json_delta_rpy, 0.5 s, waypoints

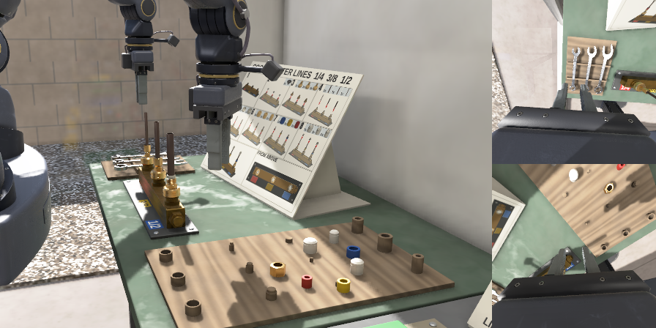R 438 -67 925, 0 0 -100, -57 -82 0, 33. L 409 492 950, 0 0 -100, 0 -100 0, 24. Base. Camera 195 -843 1131, 34 91 -26, 94 -35 1

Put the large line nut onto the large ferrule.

{"right": {"position": {"x": 38.3, "y": -150.1, "z": -89.2}, "rotation": {"roll": 0.0, "pitch": -0.1, "yaw": 27.3}}, "left": {"position": {"x": 0.0, "y": -0.5, "z": 0.2}, "rotation": {"roll": 0.1, "pitch": 0.0, "yaw": 0.0}}, "base": {"forward": 0.0, "left": -0.1, "turn_left": 0.0}}
